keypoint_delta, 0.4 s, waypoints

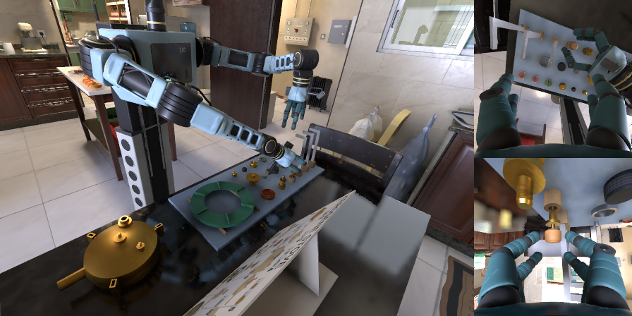R 264 446 733, 72 57 40, -49 -1 87, 35, tips 19 -26 131, 19 26 131, -19 26 131, -19 -26 131. L 240 294 813, 0 100 0, -47 0 -88, 112, tips 19 66 131, 19 -66 131, -19 -66 131, -19 66 131. Base. Camera 1302, 3 51 86, 100 -5 0

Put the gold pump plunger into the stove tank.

R500500500495500511507501489t500506499i500493499m500493499r500507499 L500500500500500500500500500 B500500500
